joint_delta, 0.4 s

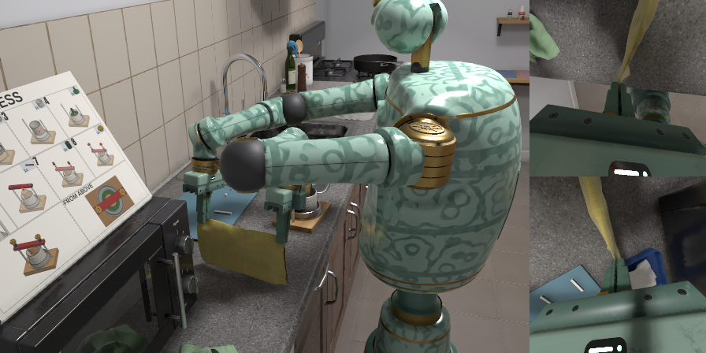R joints 84 2 -84 62 109 -94 -74, 535 49 136, 7 20 -98, 31 93 21, 2. L joints 98 27 -106 128 117 -108 118, 321 122 138, 7 20 -98, -30 -93 -21, 2. Torso joints 429. Base. Camera 128 1126 726, 20 -90 -39, -98 -21 -4

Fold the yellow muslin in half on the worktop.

R500500500500500500500498 L500500500500500500500498 B500500500
